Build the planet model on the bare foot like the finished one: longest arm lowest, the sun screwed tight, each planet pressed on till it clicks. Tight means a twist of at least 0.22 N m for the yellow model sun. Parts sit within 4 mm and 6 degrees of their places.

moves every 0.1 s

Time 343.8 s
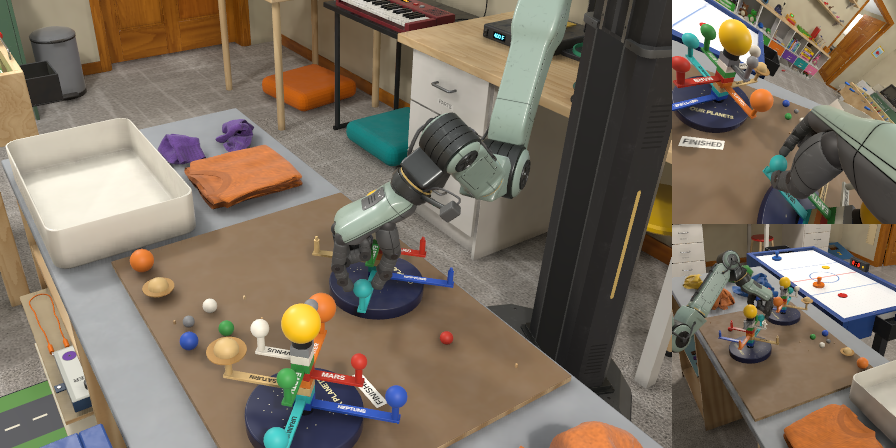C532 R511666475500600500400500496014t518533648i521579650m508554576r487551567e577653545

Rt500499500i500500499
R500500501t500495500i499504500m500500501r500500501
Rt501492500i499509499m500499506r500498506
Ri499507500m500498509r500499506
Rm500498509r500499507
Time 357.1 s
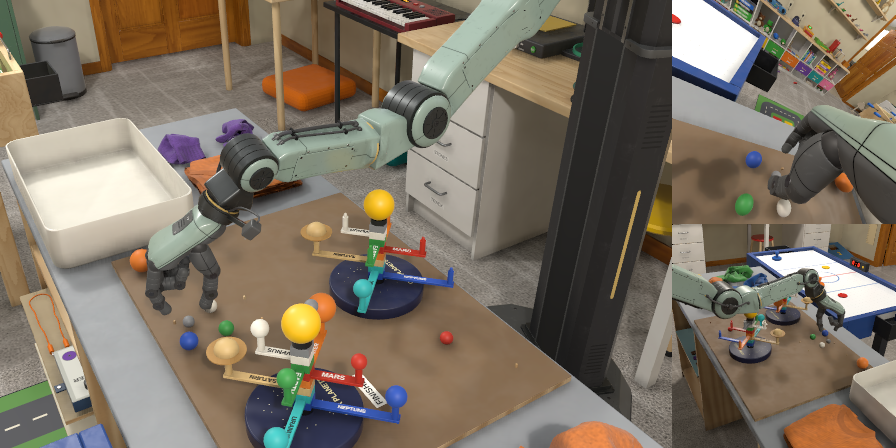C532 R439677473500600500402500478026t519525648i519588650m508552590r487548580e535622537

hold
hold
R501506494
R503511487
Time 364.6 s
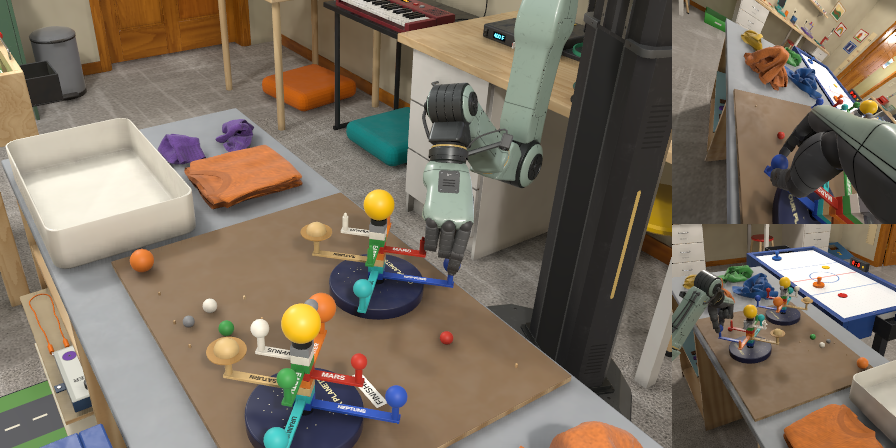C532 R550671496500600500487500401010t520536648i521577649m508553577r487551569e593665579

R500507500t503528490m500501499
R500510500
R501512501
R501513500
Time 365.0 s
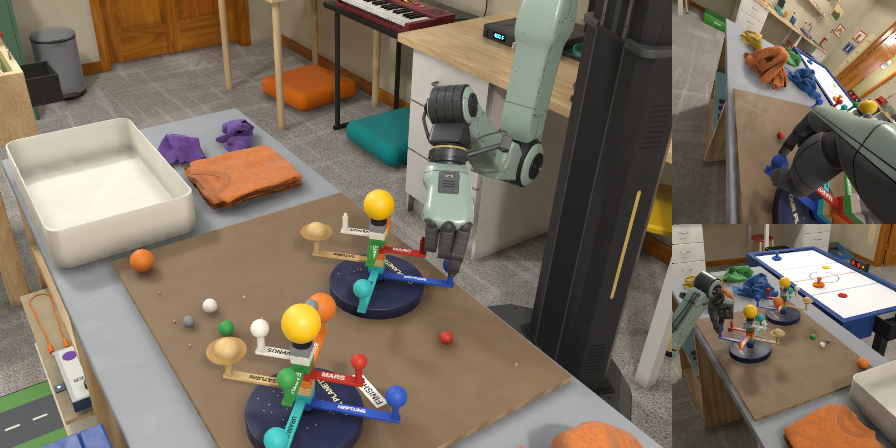C532 R550671496499600499487499401010t519536648i522577650m508554576r486551568e593665580

R501514500
hold
hold
R500507500
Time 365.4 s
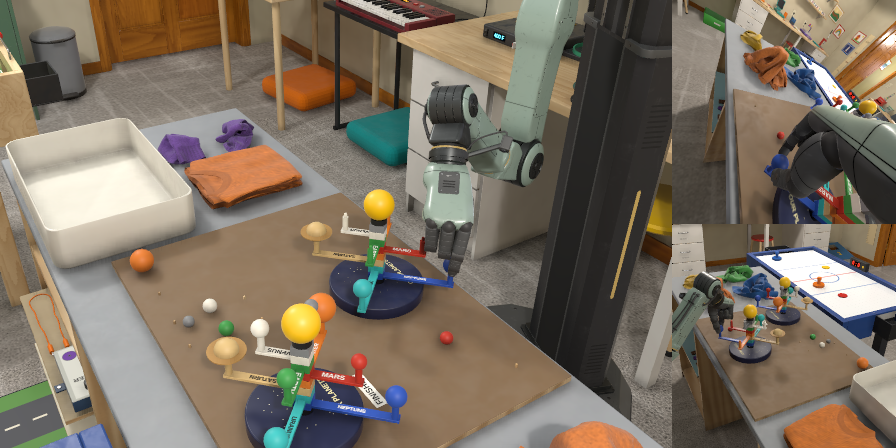C532 R550671496499600499487499401010t519536648i522577650m508554576r486551568e593665580

R500501500
R501498500
R501496501
hold
hold
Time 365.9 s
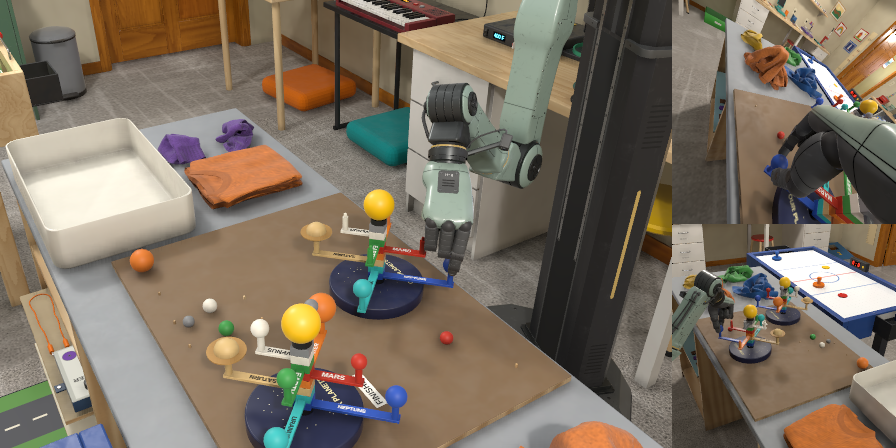C532 R550671496500600500487500401010t519536648i522577650m508554576r486551568e593666579

R501497500t502521494i502479493
Rt501507498i501493498
Rt501500500i501500500
Rt501500500i501501500
Rt500499500
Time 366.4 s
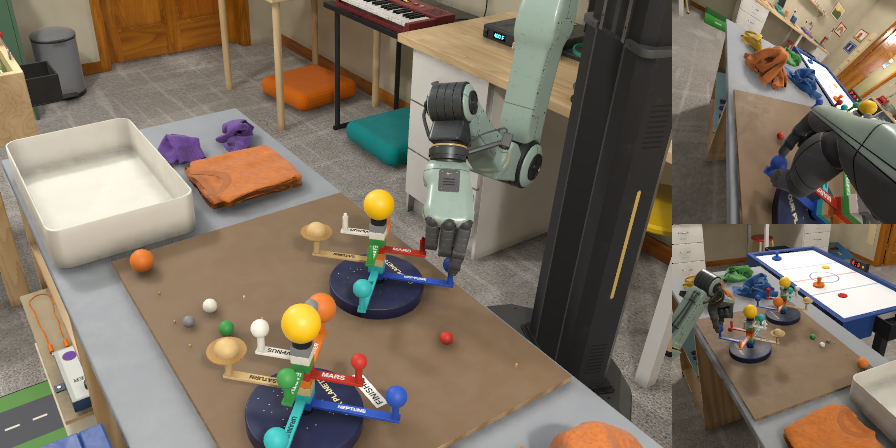C532 R550670496500600500487500401013t519534648i523579650m508554576r486551568e592665579

R500500500i499500500
Rt500497500i499502500
Rt500493500i498507500m500499504r500499503
Rt500490500i498510500m500498508r500499506
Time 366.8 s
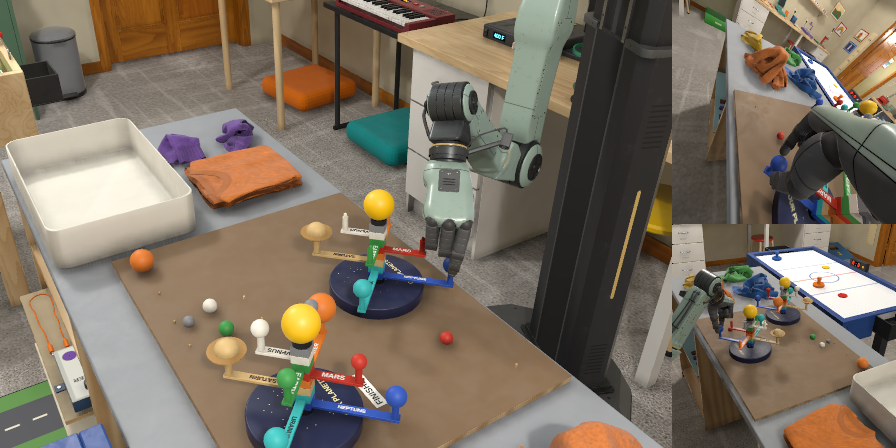C532 R550670496500600500487500401020t519529648i521584650m508553578r486550570e592665579

R500498500t501489500i499511500m500498509r501499506
R500489500t500492500i499507500m500500507r501499506
R499479500t500495500m500500505r500499505
R494468497500502501500m499500504r500499504
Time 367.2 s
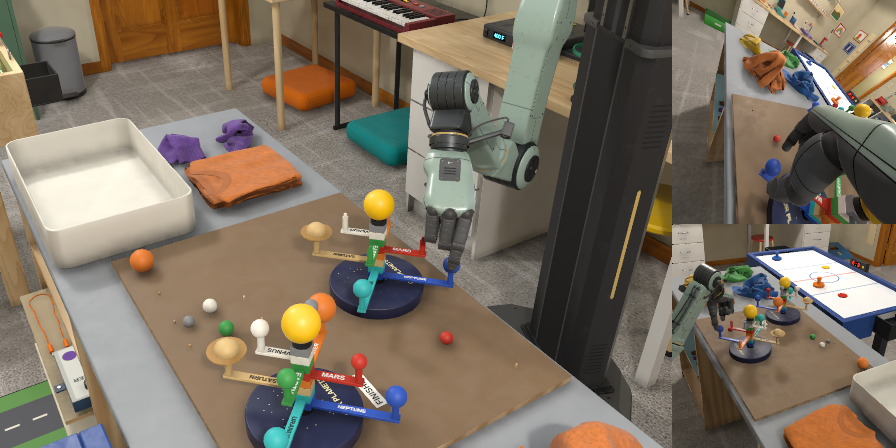C532 R549664496500600500486500401033t519520648i520592650m508552588r486549578e590665576

R485460493500503502500
R470465486501504503500
R456473479501505503500r500500501
R451477476501505503500
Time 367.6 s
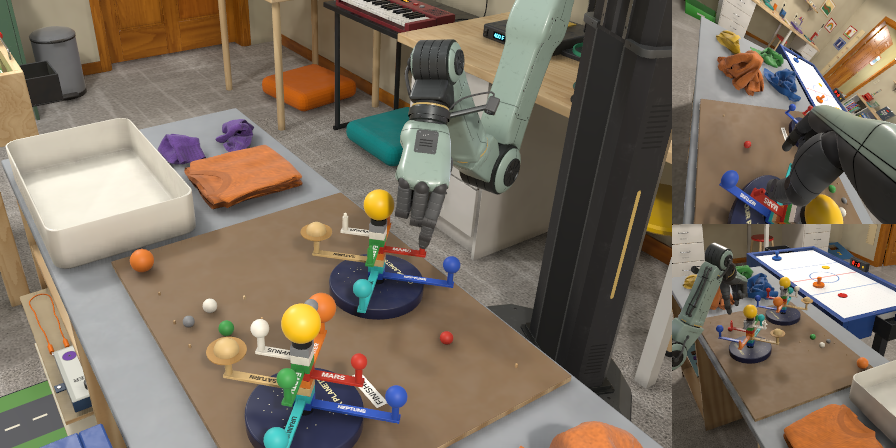C532 R534649489496600501480500402034t519519648i520593650m507552589r487549579e576659561

R449478477501505503500
R448480479501505504500
R447482482500505504500
R444488488500506505500
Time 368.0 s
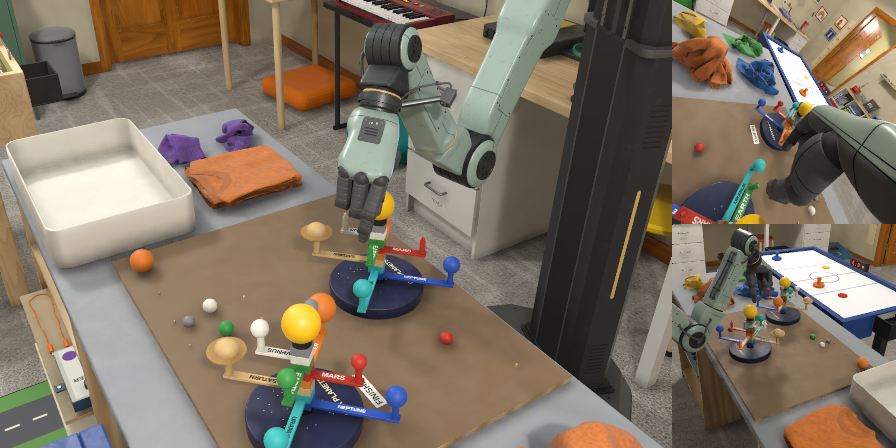C532 R510640480491600503472501404034t519519648i520593650m507552589r487549580e561648549

R441494494501506505500
R441500502501506505500
R442506509500506505500
R445513517500506505500
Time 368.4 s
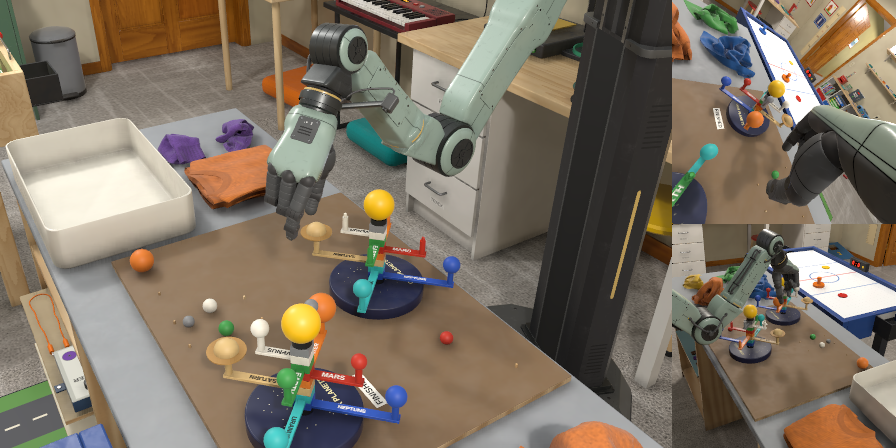C532 R484641481486599506463501407034t519519648i520593650m507552589r487549580e550641547

R447518522501505504500
R449521525501505504500
R450522527501505505500
R451523527501505504500
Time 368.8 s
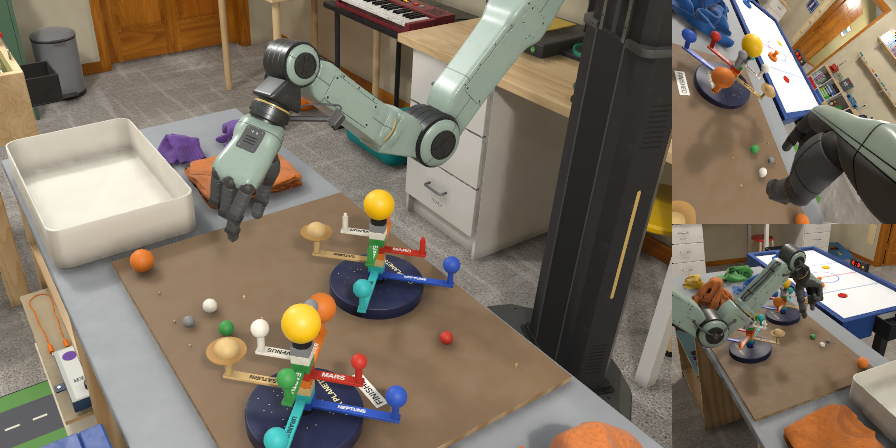C532 R461650493482598510456501410034t519519648i520593650m507552589r487549580e543639553

R451523527501505504500
R451523527501505504500
R451523527502505504500
R450522527502505504500
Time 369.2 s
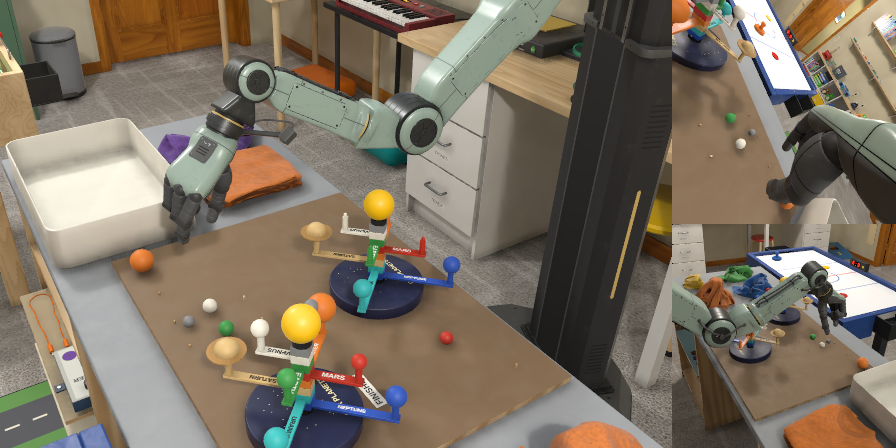C532 R439659504479597514450501414034t519519648i520593650m507552589r487549580e535635558

R451523527501505504500
R453522526501505505500
R455521524502505504500
R460519522502504504500
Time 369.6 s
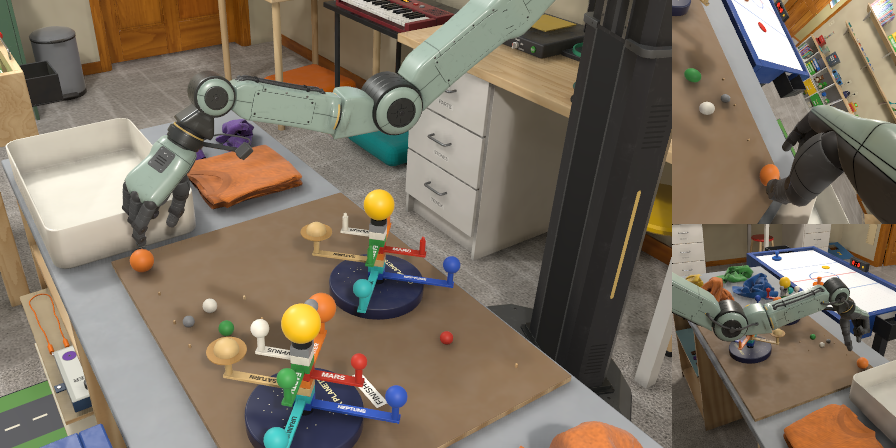C532 R418668516476595518443501418034t519519648i520593650m507552589r487549580e526627562

R466516519501503504500
R470515516501503503500
R474512514501503503500
R479510511
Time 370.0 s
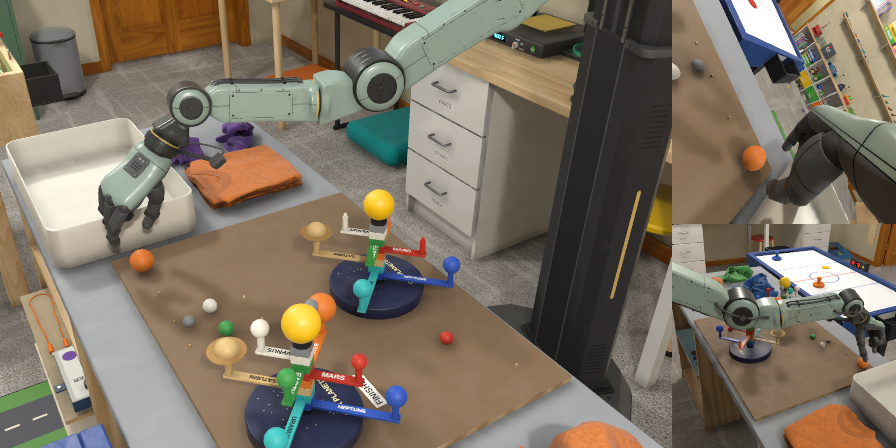C532 R405673522474594520440500420034t519519648i520593650m507552589r487549580e517615563

R489507506500501501500
R497503502500501501500
hold
hold
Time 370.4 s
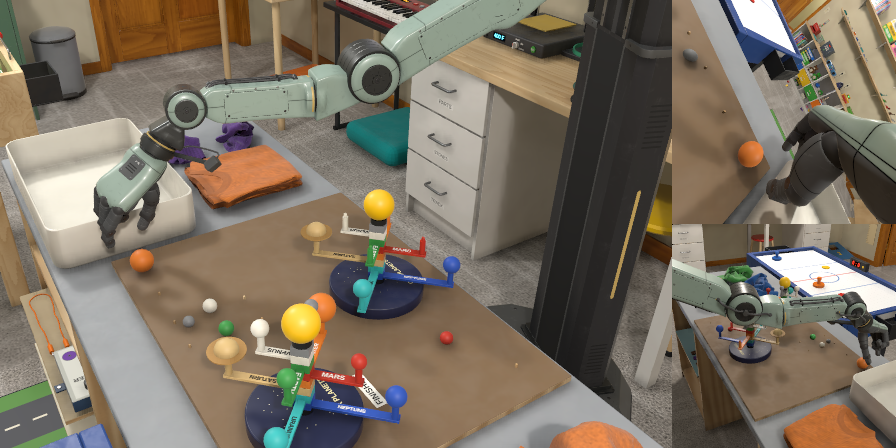C532 R403674523473594521439500421034t519519648i520593650m507552589r487549580e515612563

R505506496
R510511492
R514515490
R515517489
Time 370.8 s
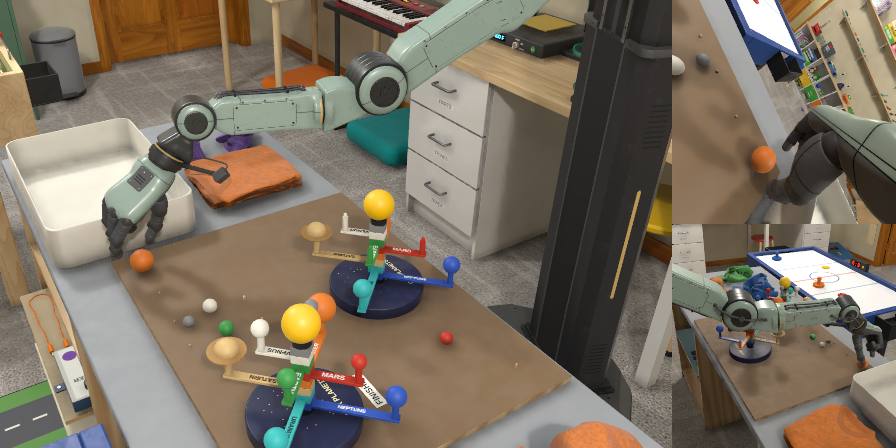C532 R408680520473594521439500421034t519519648i520593650m507552589r487549580e518617562

R511516492
R505512496
R502507499
hold
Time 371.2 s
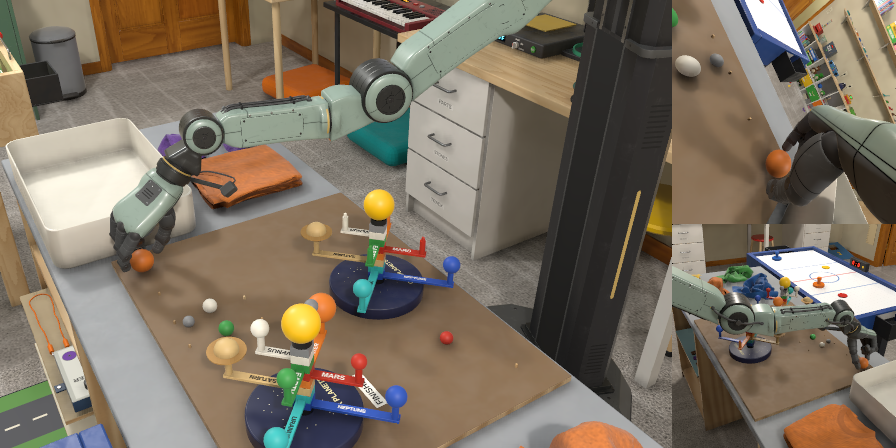C532 R410684518473594521439500421034t519519648i520593650m507552589r487549580e521620561

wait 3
Rt500503500i500496499
Rt500507500i500492499
Rt500510500i500490500
Rt500501500i500499500
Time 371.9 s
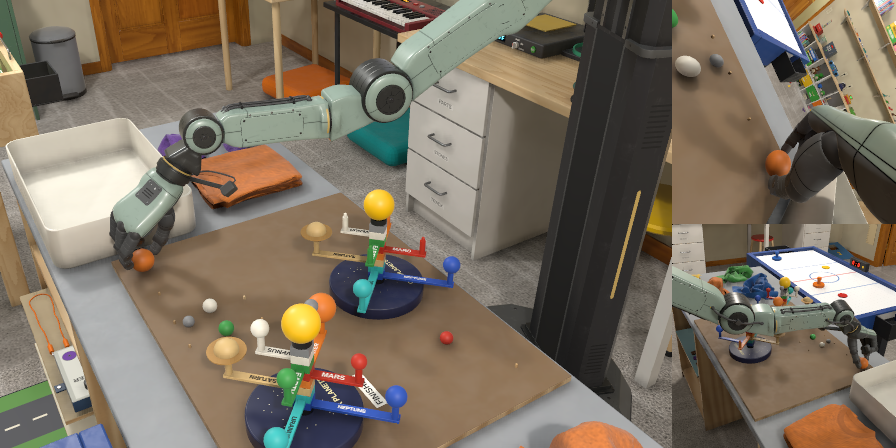C532 R410684518473594521439500421023t519527649i520585650m507552589r487549580e521620562

Rt500504499i500496499m500500499r500500498
Rt501507499i501493499m501500496r500500496
R500497500t501509499i501492499
R500491500i501493499m500500496r500500496
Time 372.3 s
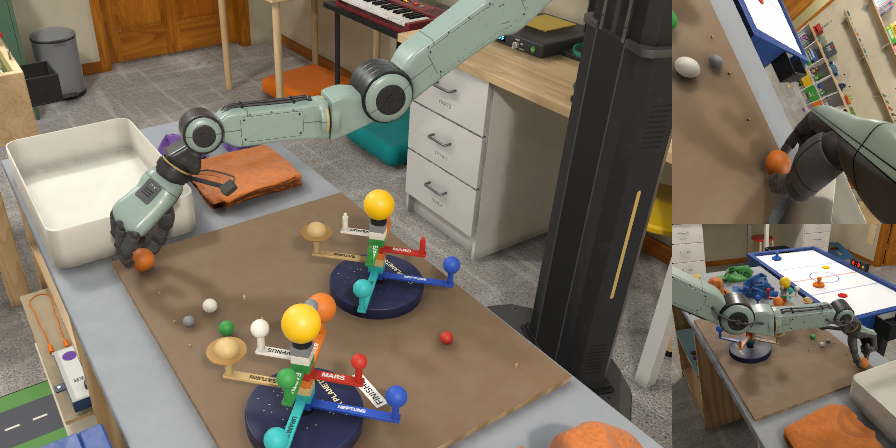C532 R410684518473594521439500421021t520528648i520584650m508552586r487549576e521620562

R500485500i501492499m500500496r500500497
R500484500t501508499i501491499m500500496r500500497
R500487500m500500496r500501497
Rm500500496r500501497
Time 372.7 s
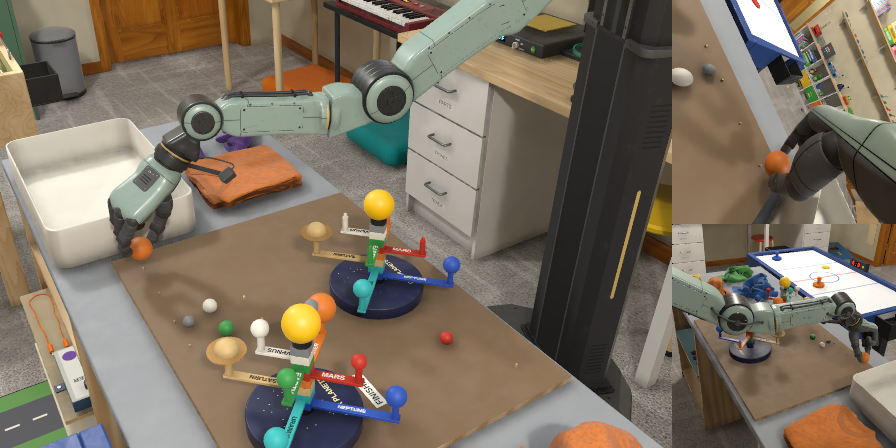C532 R410677518473594521439500421021t520528649i520583650m508552580r487549572e521621562

hold
Rt500509498m500501497r500501497
hold
R500497500
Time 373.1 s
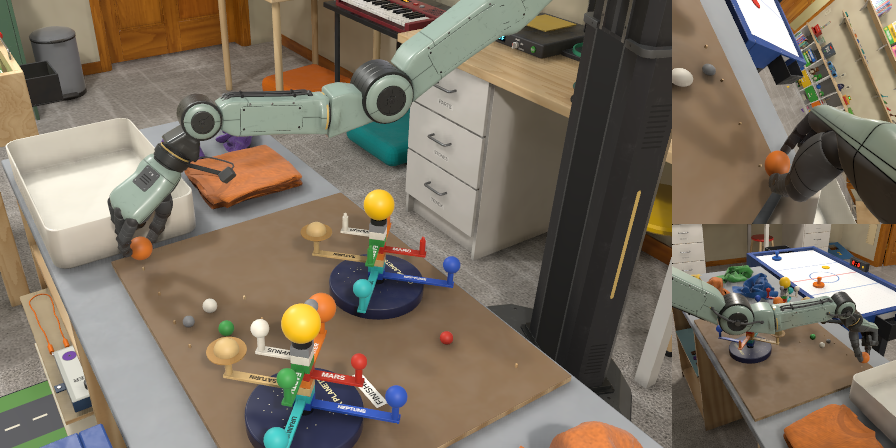C532 R410677518473594521439500421021t519528648i520583650m508553577r487550568e521621562

R500490500m500501499r500501499e500491500
R500483500e500482500
R500479500e500478500
R501482500e500480500
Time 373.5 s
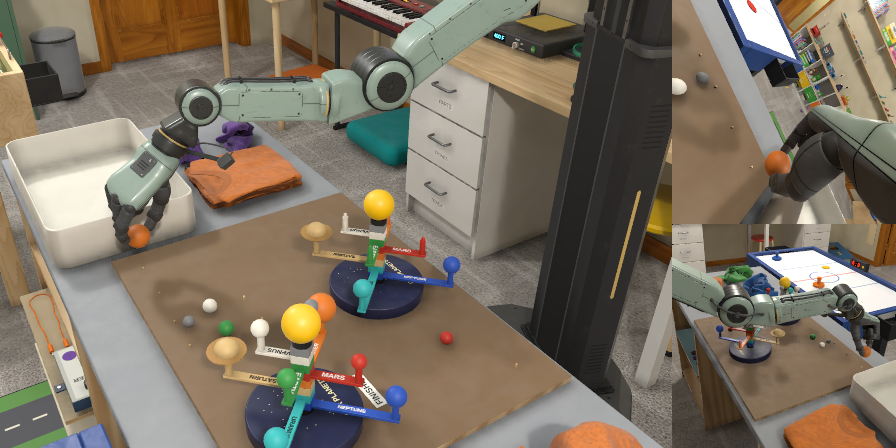C532 R410669518473594521439500421021t519528648i520583650m508554576r486551568e521614562

R500487500e500486500
hold
hold
hold
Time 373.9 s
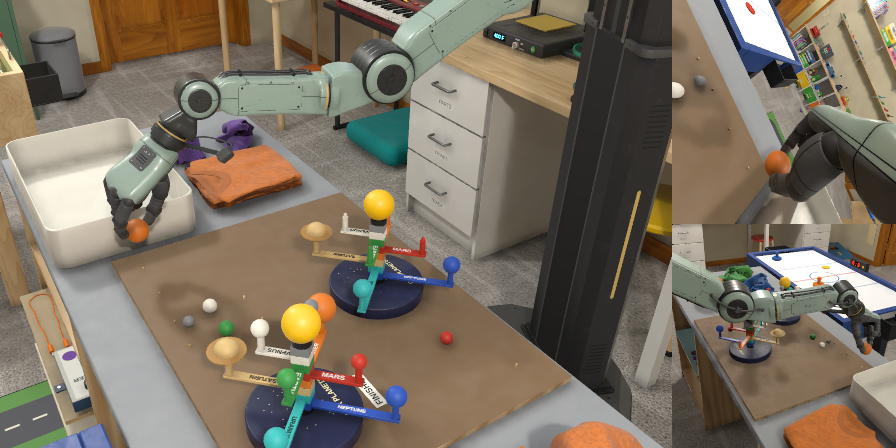C532 R410667518473594521439500421021t519528648i520583650m508554576r486551568e521611562

hold
R510497501500501500500
R521496501500503500500
R529496502500504500500
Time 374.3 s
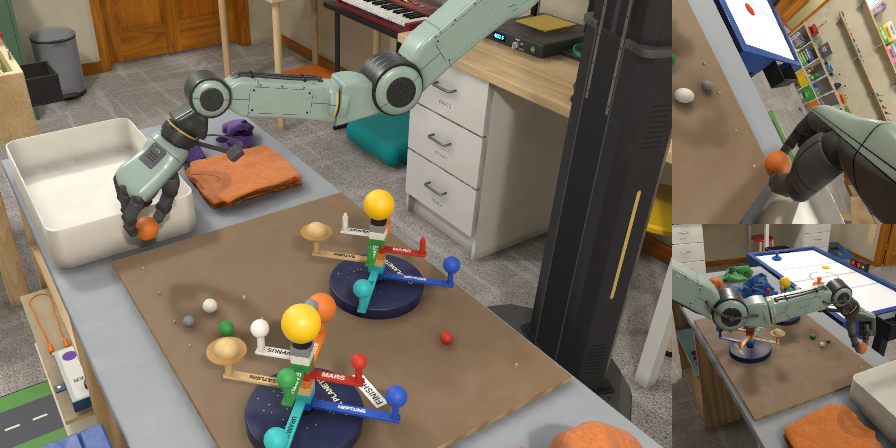C532 R414666519473594521437500422021t519528648i520583650m508554576r486551568e526617562

R533494502500504500500
R535493502501504500500
R539493503501505499500
R544492503500506499500
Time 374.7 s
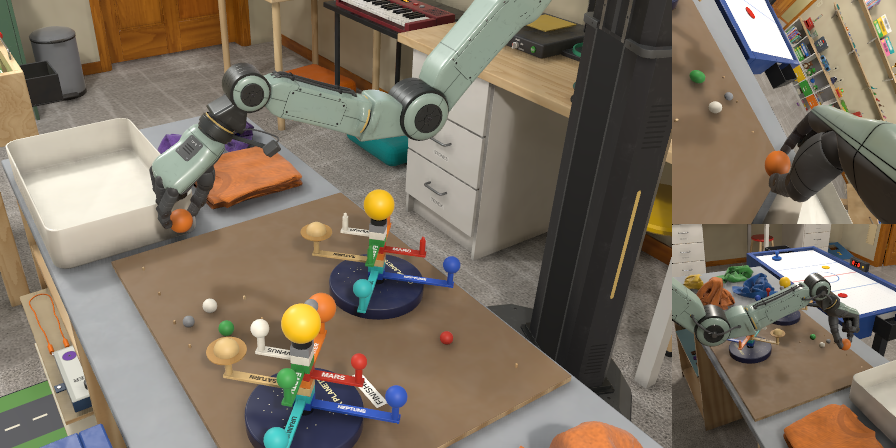C532 R432663520475594523431499427021t519528648i520583650m508554576r486551568e538630564

R548491503501507499500
R552490504501507499500
R555490504501508499500
R557490504501508499500
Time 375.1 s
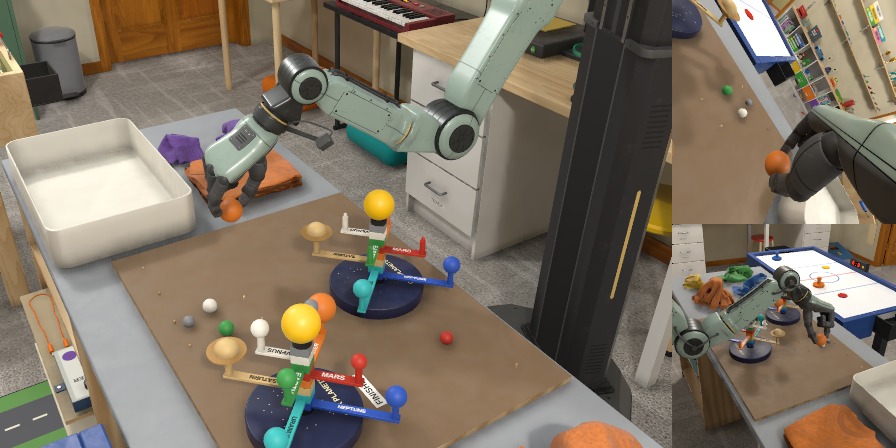C532 R456658522477594526424499435021t519528648i520583650m508554576r486551568e554642566

R559490504501508499500
R559491504501508499500
R559493504500508499500t502509499
R560495504501508498500
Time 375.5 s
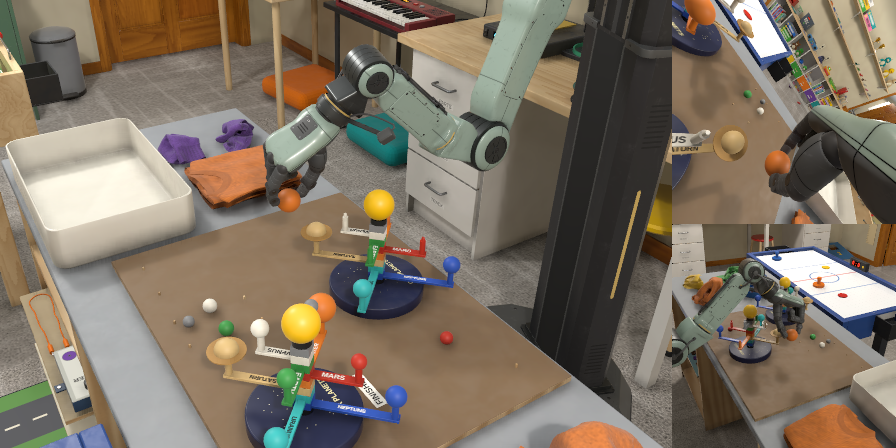C532 R482654524480594528417498445021t520528649i520583650m508554576r486551568e571650568

R560496504501509498500
R560497504501509499500
R559499505501508499500
R557501504501508499500
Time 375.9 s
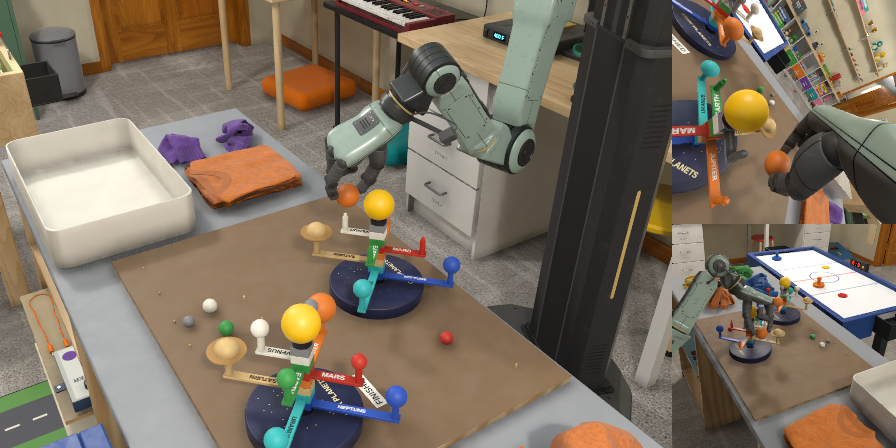C532 R509653526484594530410499455021t520528649i520583650m508554576r486551568e586654573

R551502504501507499500
R538503503500505498500
R524502502500503498500
R511501501501502499500
